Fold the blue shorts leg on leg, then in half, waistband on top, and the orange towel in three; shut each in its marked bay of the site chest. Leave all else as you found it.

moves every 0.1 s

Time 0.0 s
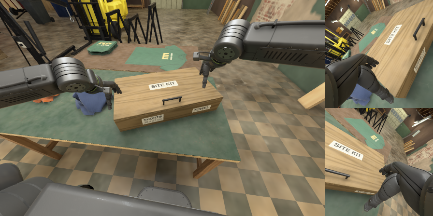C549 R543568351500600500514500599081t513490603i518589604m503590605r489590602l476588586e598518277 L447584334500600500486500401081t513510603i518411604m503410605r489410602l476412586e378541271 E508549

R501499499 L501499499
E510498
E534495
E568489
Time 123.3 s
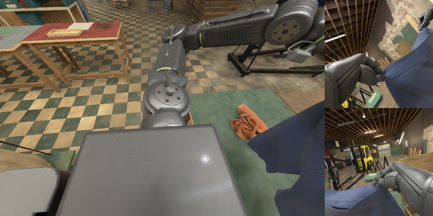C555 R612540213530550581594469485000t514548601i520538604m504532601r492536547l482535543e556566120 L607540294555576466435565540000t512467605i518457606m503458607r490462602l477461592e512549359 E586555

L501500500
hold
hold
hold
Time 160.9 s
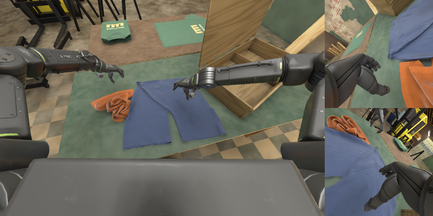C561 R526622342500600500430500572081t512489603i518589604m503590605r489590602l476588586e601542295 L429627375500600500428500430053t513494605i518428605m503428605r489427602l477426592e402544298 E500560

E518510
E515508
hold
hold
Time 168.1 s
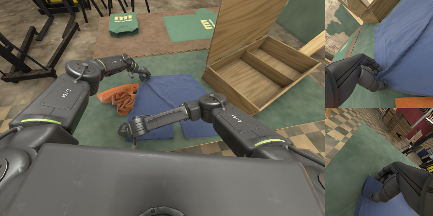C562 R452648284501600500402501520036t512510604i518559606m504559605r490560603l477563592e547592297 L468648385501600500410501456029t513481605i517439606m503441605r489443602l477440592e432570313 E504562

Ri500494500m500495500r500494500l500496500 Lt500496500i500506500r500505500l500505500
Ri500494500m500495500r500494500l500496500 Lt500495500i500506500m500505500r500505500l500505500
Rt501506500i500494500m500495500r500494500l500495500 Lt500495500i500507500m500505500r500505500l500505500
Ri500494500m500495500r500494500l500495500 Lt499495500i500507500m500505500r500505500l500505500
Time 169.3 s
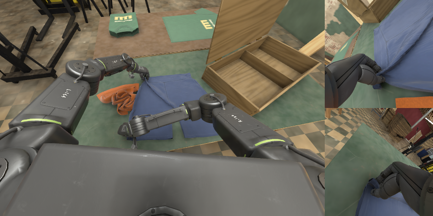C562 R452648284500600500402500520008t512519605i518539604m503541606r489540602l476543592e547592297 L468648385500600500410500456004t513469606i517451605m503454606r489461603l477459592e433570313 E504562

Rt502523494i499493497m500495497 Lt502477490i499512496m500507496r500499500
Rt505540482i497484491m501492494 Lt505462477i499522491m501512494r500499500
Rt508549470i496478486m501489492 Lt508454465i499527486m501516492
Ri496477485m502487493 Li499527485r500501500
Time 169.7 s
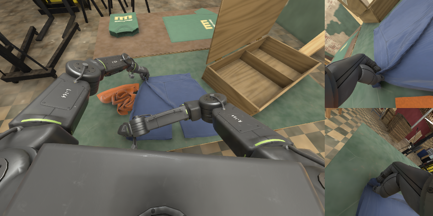C562 R452648284500600500402500520000t512528604i518539604m503538604r489538602l477540592e547592297 L468648385500600500410500456000t513465605i517452606m504454606r489460603l477459592e433570313 E504562

Ri495476484
Rt508543471m502487493
Rt508544471
hold
Rt508544470
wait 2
R501498499 L500500498
R501495499 L500498498
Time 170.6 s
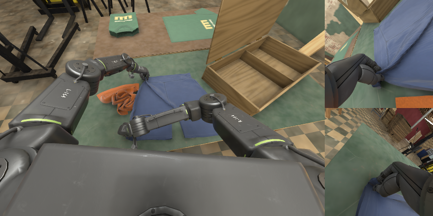C562 R452648284500600500402500520000t512529604i518539605m503537604r489538602l477540592e547592297 L468648385500600500410500456000t513465604i518452606m505453606r489460603l477458592e433570313 E504562

R502490499 L501494499
R503486499 L502490499
R504484498 L503487500
R504484498 L503486500
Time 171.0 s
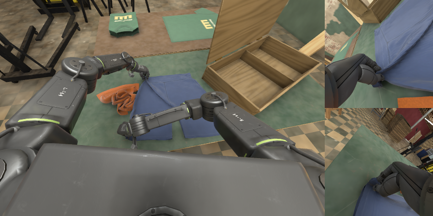C562 R453644284500600500402500520000t512529604i518540605m503537605r489539602l477540592e549590297 L469646385500600500410500456000t513465604i518453606m505453606r489460603l477459592e431567313 E504562

R504484498 L502486499
R504484498 L502486500
R503486498 L502488500t508457467
R502489498 L502491500
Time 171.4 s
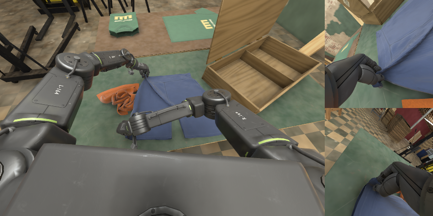C562 R454639284500600500402500521000t512529604i518540605m503537605r489539602l477540592e550588299 L469641385500600500410500456000t513465604i518453606m505453606r489460603l477458592e430564313 E504562

L502494499
hold
R501499499
hold
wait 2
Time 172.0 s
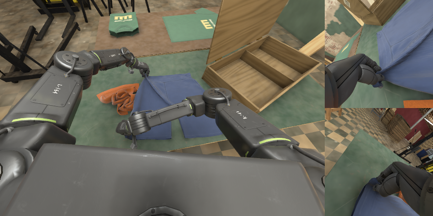C562 R455637284500600500402500520000t512529604i518540605m503537605r489539602l477540592e550587299 L470640385500600500410500456000t513465604i518453606m505453606r489460603l477458592e430563313 E504562

R503494499 L502496498
R506488499501500501500 L503494499500499500500
R510479499501500503500 L505490499
R514473499501501504500e517487507 L506488499
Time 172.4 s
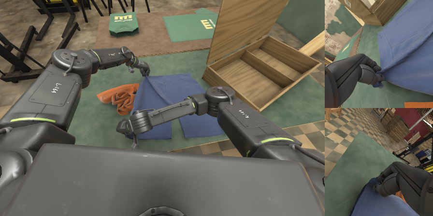C562 R457633284498600501402498520000t512529604i518540605m503537605r489539602l477540592e552586300 L471638385500600500411500455000t513465604i518453606m505453606r489460603l477458592e430562314 E504562

R516470500500501504500e519485507 L508486499500499500500
R518469500501501503500 L508487500500498500500
R518471500501500503500 L509487500
R519472500501501503500 L509487500500498500500
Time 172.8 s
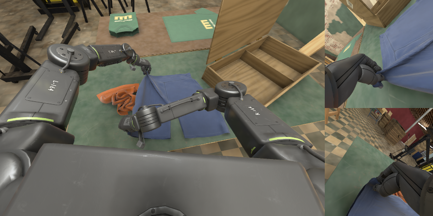C562 R462622284494600502403493521000t512529604i518540605m503537605r489539602l477540592e558581302 L473634386500600500411500454000t513465604i518453606m505453606r489460603l477458592e429558314 E504562

R521473500501501504500 L509487499501498500500
R522474500501501505500 L509488500501498499500
R523475500501500505500 L509488499501498499500
R524476500501500506500i495474483 L510488500501498499500
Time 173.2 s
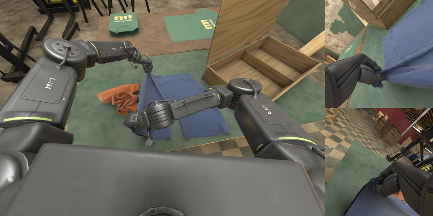C562 R470613285488599503403487522000t512530604i518540605m503537605r489539602l477540592e567578302 L476630386501600501413501451000t513465604i518453606m505453606r489460603l477458592e429555315 E504562

R525476500501500506500 L511489499501497498500
R526477500501501506500 L511490499501497498500
R527478500501501506500 L511490499501497498500
R528480500501501505500 L510490499501497498500
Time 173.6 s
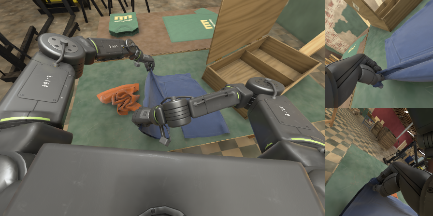C562 R478605285480598505405480523000t512530604i518540605m503537605r489539602l477540592e579575300 L480627386503600502414504448000t513465604i518453606m505453606r489460603l477458592e429552315 E504562

R525483500501501505500 L509492499
R519487500 L507494499501498499500
R511493500501500502500 L504496499
hold
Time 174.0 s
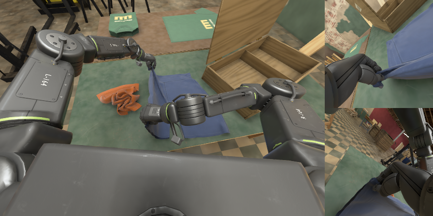C562 R484601286476597506406476523000t512530604i518540605m503537605r489539602l477540592e589572296 L482625386504600503416505446000t513465604i518453606m505453606r489460603l477458592e429550315 E504562

L500499499
R500499498
R500499498
hold
B501494500
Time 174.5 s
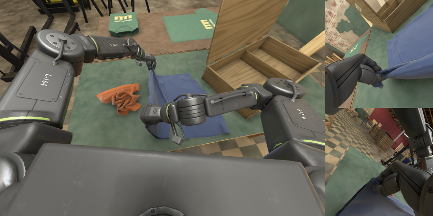C562 R485601286476597506406476523000t512530604i518540605m503537605r489539602l477540592e589572296 L482625386504600503416505446000t513465604i518453606m505453606r489460603l477458592e430550315 E504562

B503483500
B505468500
B507456500
B508446499
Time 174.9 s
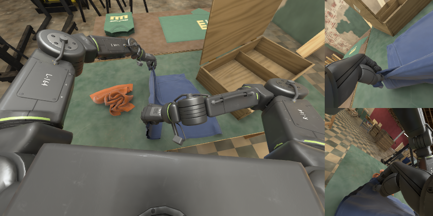C562 R486601286477597506406476523000t512530604i518540605m503537605r489539602l477540592e588572295 L483625387504600503416505447000t513465604i518453606m505453606r489460603l477458592e429550315 E504562

B509440499
B510438500
B510439500
B509445500
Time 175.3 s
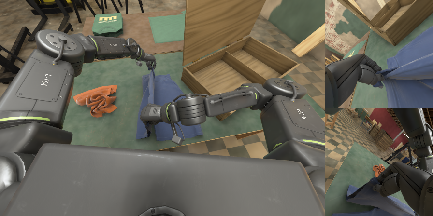C562 R484601286476597506406476523000t512530604i518540605m503537605r489539602l477540592e586572296 L482625386504600503416505446000t513465604i518453606m505453606r489460603l477458592e426550315 E504562

B507453500
B505465500
B503478499
hold
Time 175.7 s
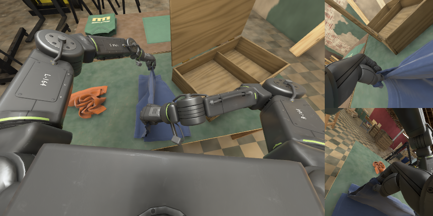C562 R484601286476597506406475523000t512530604i518540605m503537605r489539602l477540592e587572296 L481625386504600503416505446000t513465604i518453606m505453606r489460603l477458592e427550315 E504562

hold
hold
hold
hold
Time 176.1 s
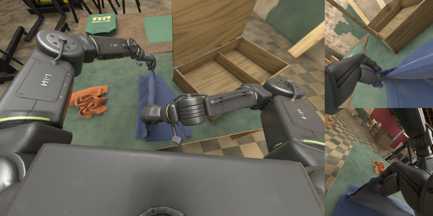C562 R485601286477597506406476523000t512530604i518540605m503537605r489539602l477540592e590572296 L482625386504600503416505446000t513465604i518453606m505453606r489460603l477458592e430550315 E504562

hold
hold
hold
hold
